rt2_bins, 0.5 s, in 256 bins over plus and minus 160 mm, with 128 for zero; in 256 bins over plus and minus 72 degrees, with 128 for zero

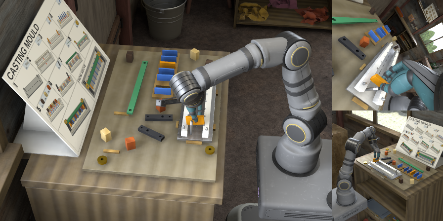R 380 44 76, -14 7 -99, -15 -99 -5, 4, tips 12 29 103, 21 45 105, 5 47 103. Base. Camera 360 1114 1112, 7 -72 -69, -100 -9 -1

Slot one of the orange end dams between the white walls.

0 125 128 125 128 117 128 255 129 128 129 128 128 128 128 128 128 128 128 128
